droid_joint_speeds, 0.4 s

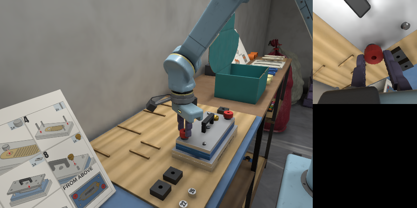R joints -22 23 -15 122 0 42 110, 464 75 105, 0 1 -100, -86 51 0, 30. Torso joints 517. Camera 194 570 432, 54 -74 -40, -82 -57 -5

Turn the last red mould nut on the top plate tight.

[0.04, 0.00, 0.05, -0.01, -0.03, 0.00, -0.12, 0.68, 0.000]
